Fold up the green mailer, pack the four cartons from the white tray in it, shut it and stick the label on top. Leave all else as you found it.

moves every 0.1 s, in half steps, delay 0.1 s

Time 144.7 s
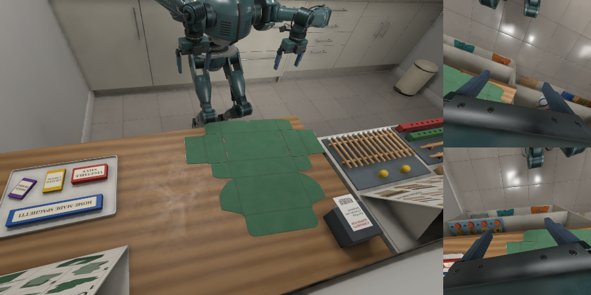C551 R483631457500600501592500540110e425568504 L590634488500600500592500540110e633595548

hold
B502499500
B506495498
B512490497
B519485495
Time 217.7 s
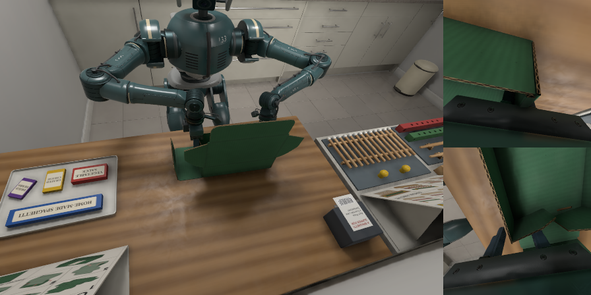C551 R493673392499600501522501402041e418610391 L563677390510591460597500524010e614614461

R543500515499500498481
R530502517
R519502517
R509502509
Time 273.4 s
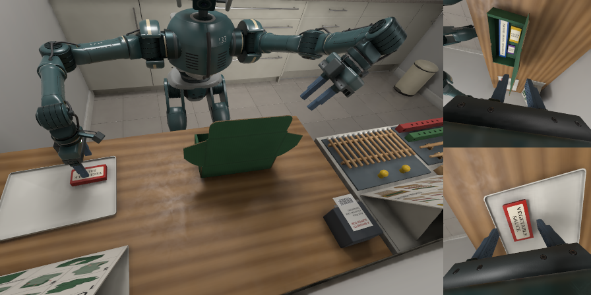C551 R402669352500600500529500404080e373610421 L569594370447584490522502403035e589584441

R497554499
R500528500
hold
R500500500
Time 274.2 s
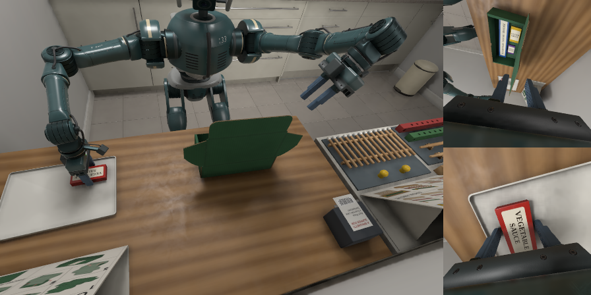C551 R401678352500600500529500404062e374611420 L569594370447584490522502403035e589584441

hold
hold
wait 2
R500454500
R501410502e496474509
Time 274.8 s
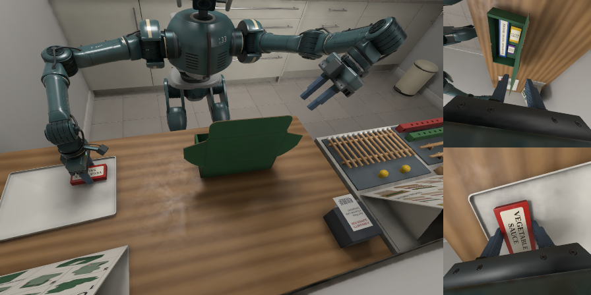C551 R401678352500600501529501404057e373611421 L569594370447584490522502403035e589584441

R509388504
R521398509
R554432518
R585466528500502500500
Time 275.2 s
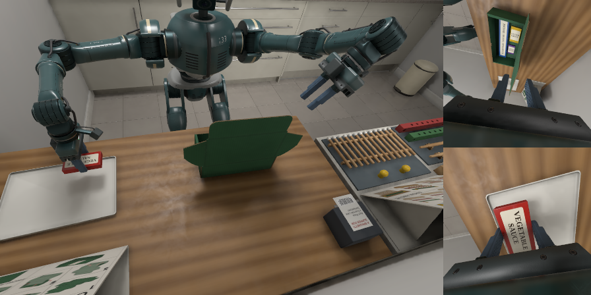C551 R404656353500600500529500404057e374606421 L569594370447584490522502403035e589584441

R599488534
R603496537500502500500
R603500537502502499500e526488472
R605500536502502499500e531482469
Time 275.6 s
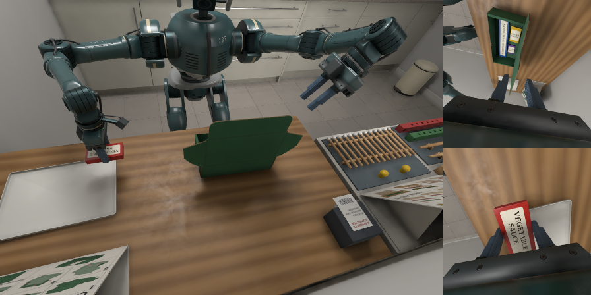C551 R425654360499600500528500404057e378604416 L569594370447584490522502403035e589584441

R603500537499504498500e534484467
R603500537e541486463
R603500537e548486459
R603498537502502499500e556484457
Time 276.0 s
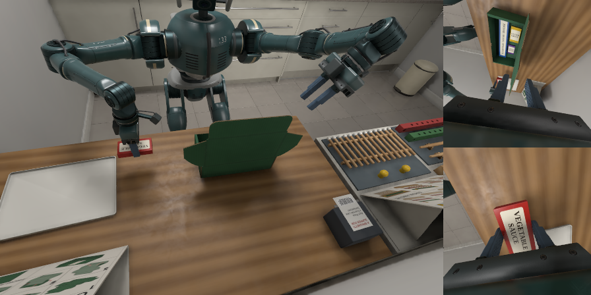C551 R447654368499600499526500403057e386601408 L569594370447584490522502403035e589584441

R605498536e565482457
R605500533502502499500
R603500529
R604498527499502498500
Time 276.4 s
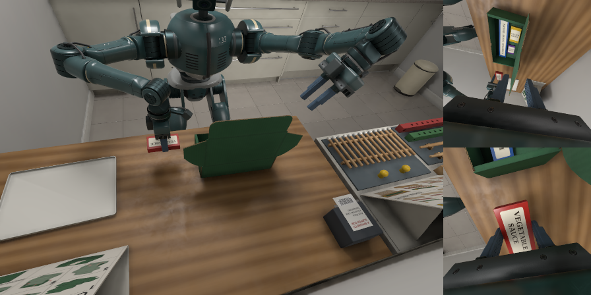C551 R470654375499600500524501403057e402597399 L569594370447584490522502403035e589584441

R606498526499502498500
R606500526
R606500526502502499500e596488479
R608498525
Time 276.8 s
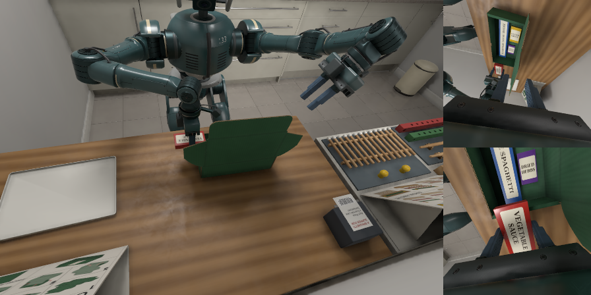C551 R492654380499600500523500403057e422595392 L569594370447584490522502403035e589584441

R606498526
R604500527
R603510525
R595524523
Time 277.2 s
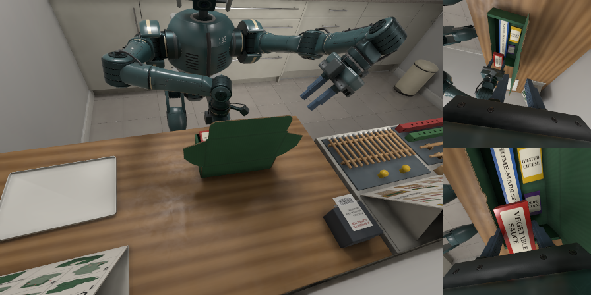C551 R515654385499600500522500403057e444595391 L569594370447584490522502403035e589584441

R562558513
R528586505
R507584501
R503564501
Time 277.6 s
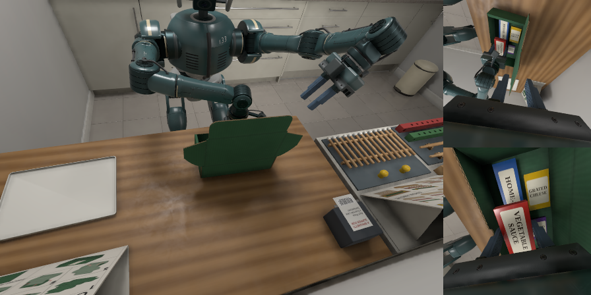C551 R527668388499600500522500403057e453603391 L569594370447584490522502403035e589584441

R500534500
hold
hold
R500500500
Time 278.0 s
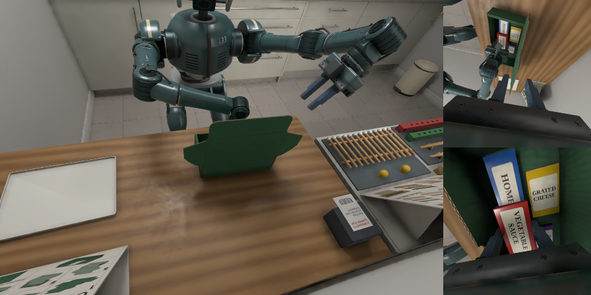C551 R527674388500600500522500403057e453606391 L569594370447584490522502403035e589584441

R500500500500500500511
hold
hold
hold
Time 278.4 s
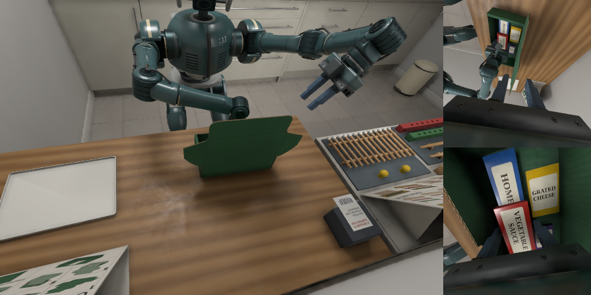C551 R527674388500600500522500403068e453606391 L569594370447584490522502403035e589584441

R500492500
R500456500
R498418501500498500500
R490404499496492500500
